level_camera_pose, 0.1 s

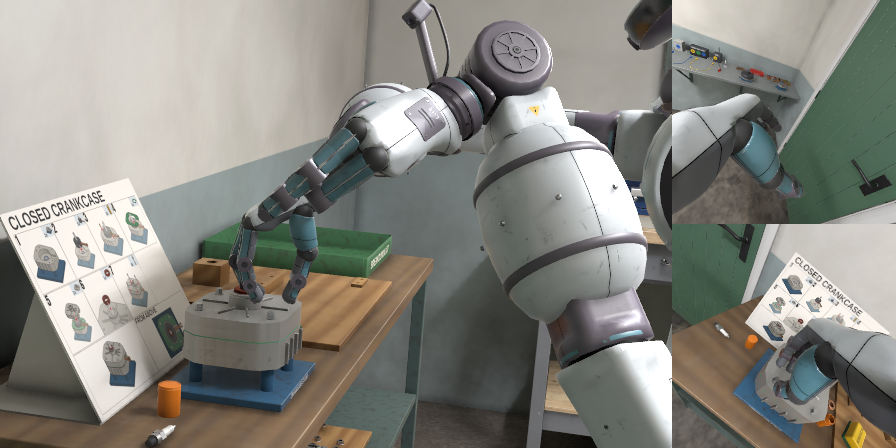R -65 356 1475, 0 100 0, -100 0 3, 25, tips 21 35 153, 34 81 155, 9 81 154. L -34 148 998, -78 61 14, 14 -4 99, 68, tips 21 2 153, 21 -118 155, 9 -54 93. Base. Camera 1380, 1 17 99, 100 -7 0
R484589619500600500400500503025t500500500i500500500m500500500 L491537499422561514514496599068t500500500i500500500m500500500 B500500500

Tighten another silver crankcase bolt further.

R484582621500600500400500496039t500491500i500508500m500508500 Lt500499500
